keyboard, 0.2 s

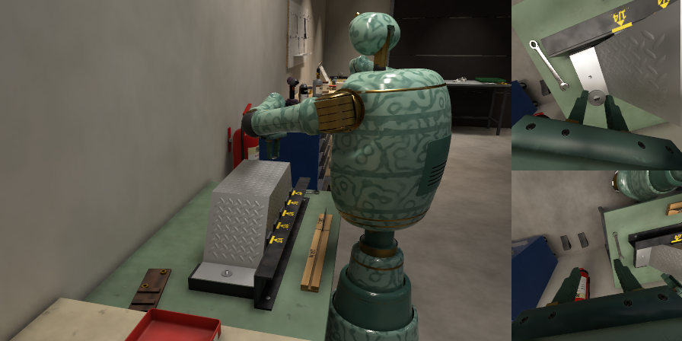R 399 307 1801, -24 97 5, -24 -1 -97, 60. L 70 447 1594, 0 100 -1, -72 0 -69, 31. Base. Camera 667, 0 31 95, 100 0 0

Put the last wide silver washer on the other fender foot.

L> d2 f50 w17 q1 x31
